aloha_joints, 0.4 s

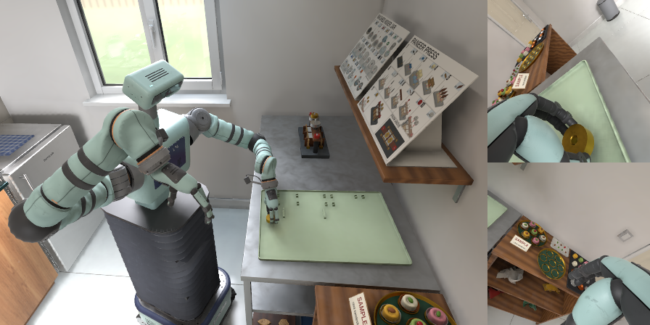R joints 114 92 -58 100 137 -118 77, 456 -328 436, 0 0 -100, 100 0 0, 81, tips 13 -10 103, 18 89 104, 3 90 105. L joints 47 46 -40 116 77 -84 40, 470 95 35, 0 0 -100, -68 74 0, 31, tips 13 -19 104, 20 -62 105, 5 -62 105. Torso joints 230. Base. Camera 784 -685 874, -39 72 -57, 89 45 -4
[0.816, 0.802, -0.693, 2.032, 1.344, -1.463, 0.701, 0.38, 0.013, -0.019, 0.104, 0.020, -0.062, 0.105, 0.005, -0.062, 0.105, 1.989, 1.602, -1.018, 1.739, 2.391, -2.064, 1.342, 1.00, 0.013, -0.010, 0.103, 0.018, 0.089, 0.104, 0.003, 0.090, 0.105, 0.230, 0.000, 0.000, 0.000]

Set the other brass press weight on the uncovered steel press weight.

[0.696, 1.059, -0.505, 2.121, 1.489, -1.424, 0.679, 0.20, 0.014, -0.038, 0.099, 0.019, -0.053, 0.103, 0.005, -0.052, 0.102, 1.991, 1.602, -1.018, 1.737, 2.392, -2.067, 1.342, 1.00, 0.013, -0.010, 0.103, 0.018, 0.089, 0.104, 0.003, 0.090, 0.105, 0.230, 0.000, 0.000, 0.000]
